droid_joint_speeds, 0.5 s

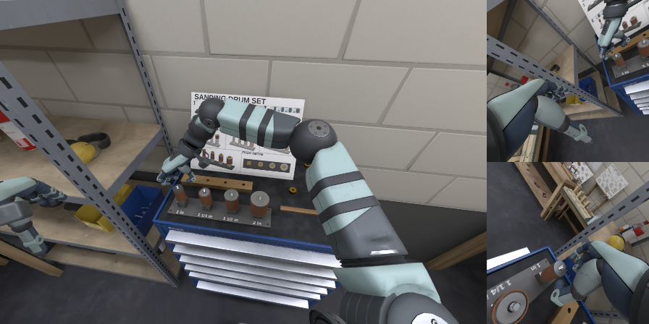R joints 108 18 82 71 56 -33 -97, 542 5 114, -10 2 -99, 23 97 0, 29, tips 12 11 91, 13 68 92, 5 37 61, -8 34 54. L joints 169 45 60 126 73 -23 -12, 399 199 272, 1 -1 -100, -100 0 -1, 81, tips 13 10 103, 18 -89 104, 3 -89 105, -11 -90 102. Torso joints 770. Base. Camera 131 -31 549, 67 -29 -68, -39 -92 0

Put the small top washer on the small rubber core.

[0.03, 0.70, 0.12, 0.66, 0.13, 0.23, 0.15, 0.62, 0.000, 0.000, 0.000, -0.002, 0.002, 0.000, 0.000, 0.000, 0.002, 0.000, 0.001, 0.002, 0.00, 0.01, 0.00, 0.00, 0.00, 0.00, -0.01, 0.00, 0.000, 0.000, 0.000, 0.000, 0.000, 0.000, 0.000, 0.000, 0.000, 0.000, 0.000, 0.000, 0.000, 0.000, 0.000, 0.000]
